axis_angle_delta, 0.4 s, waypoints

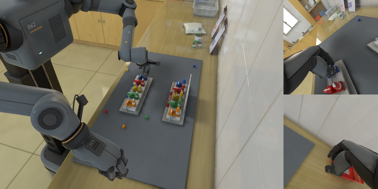R 611 -352 250, 1 1 -100, 100 3 1, 28, tips 17 24 123, 25 68 125, 6 69 124, -13 40 67. L 453 272 78, -2 3 -100, 24 -97 -3, 7, tips 17 -36 123, 25 -59 124, 6 -59 125, -14 -43 57. Base. Camera 786 -545 755, -29 66 -69, 92 40 0

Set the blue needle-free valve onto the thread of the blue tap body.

right position: 0.0 0.1 0.0; gripper: 2.8; thumb: 0.0 0.0 0.0; index: 0.0 0.0 0.0; middle: 0.0 0.0 0.0; ring: 0.0 0.0 0.0
left position: -0.1 -0.1 0.0; rotation: -0.02 0.02 -1.00 33.7; gripper: 0.0; thumb: 0.4 -2.7 -1.2; index: -0.1 1.4 -0.6; middle: 0.0 1.4 -0.7; ring: 0.0 0.0 -0.1
base: 0.0 0.0 0.0
